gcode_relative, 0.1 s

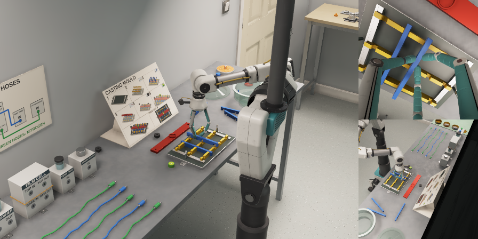R 449 -409 62, 0 5 -100, -10 -99 -5, 15, tips 0 -11 201, 14 6 199, -14 6 199. Base. Camera -418 1357 1298, 41 -76 -51, -88 -48 0

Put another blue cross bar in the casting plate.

G91 G1 X0.7 Y-0.3 Z-0.6 A0.0 B0.0 C0.0 S0.6
